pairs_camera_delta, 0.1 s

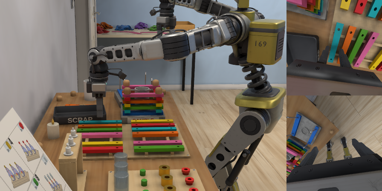R 107 -254 1835, -1 96 28, 50 -24 83, 110. L -157 61 1410, -1 96 28, 7 28 -96, 32. Base. Camera 509, 1 -96 -28

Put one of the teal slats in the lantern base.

L: position x=+1 y=+11 z=+4
